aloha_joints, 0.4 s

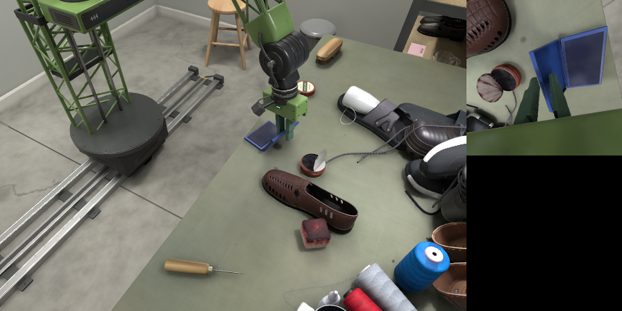R joints 12 58 82 -2 31 96, 1020 -204 807, 15 -5 -99, -95 28 -16, 20. Torso joints 663. Base. Camera 1213 -827 1447, -33 58 -75, 87 50 0
[0.206, 1.015, 1.427, -0.029, 0.538, 1.680, 0.19, 0.663, 0.000, 0.000, 0.000]

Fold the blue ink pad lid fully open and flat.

[0.212, 1.129, 1.187, 0.006, 0.884, 1.646, 0.19, 0.663, 0.000, 0.000, 0.000]
